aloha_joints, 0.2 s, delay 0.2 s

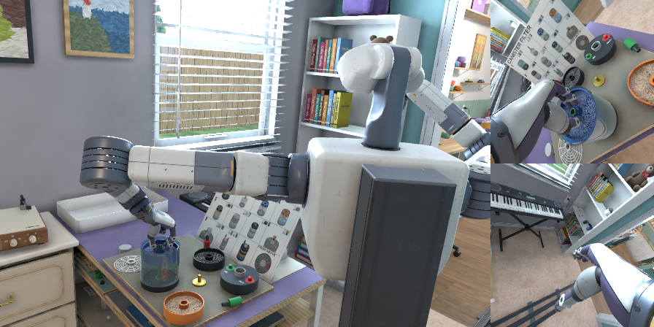R joints 94 35 -56 92 -116 103 -134, 605 -179 490, 0 0 -100, 100 0 0, 96, tips 15 -12 123, 21 106 124, 4 106 125, -13 107 122, -28 104 102. L joints 71 110 -101 105 132 -40 -87, 325 529 137, 10 9 -99, -64 76 0, 21, tips 15 -28 124, 24 -64 125, 6 -65 125, -10 -42 56, -22 -42 51. Torso joints 743. Camera -760 261 710, 97 2 -26, 4 -100 7
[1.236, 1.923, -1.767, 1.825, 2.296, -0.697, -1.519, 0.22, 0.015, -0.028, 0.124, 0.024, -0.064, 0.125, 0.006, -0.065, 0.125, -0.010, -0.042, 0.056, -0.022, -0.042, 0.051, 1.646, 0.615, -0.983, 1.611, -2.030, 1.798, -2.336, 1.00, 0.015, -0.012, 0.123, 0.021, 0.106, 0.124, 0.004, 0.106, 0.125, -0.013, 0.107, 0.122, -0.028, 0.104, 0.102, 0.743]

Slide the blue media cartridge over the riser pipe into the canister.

[1.291, 1.825, -1.985, 1.735, 2.440, -0.571, -1.720, 0.07, 0.016, -0.038, 0.122, 0.023, -0.059, 0.124, 0.006, -0.059, 0.123, -0.010, -0.043, 0.056, -0.021, -0.041, 0.051, 1.646, 0.615, -0.983, 1.612, -2.030, 1.798, -2.336, 1.00, 0.015, -0.012, 0.123, 0.021, 0.106, 0.124, 0.004, 0.106, 0.125, -0.013, 0.107, 0.122, -0.028, 0.104, 0.102, 0.743]
